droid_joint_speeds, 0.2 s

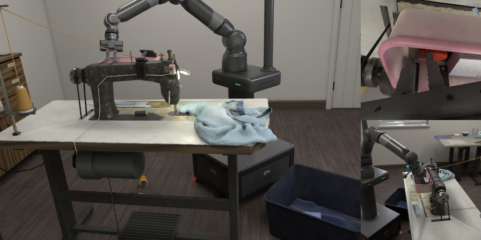R joints 23 43 23 70 3 55 104, 796 -61 980, 28 28 -92, -89 42 -15, 20. Camera 1396 1532 1321, -48 -79 -37, -83 55 -8

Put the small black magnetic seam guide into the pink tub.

[-0.01, 0.04, -0.01, 0.02, 0.00, -0.06, -0.02, 0.73]
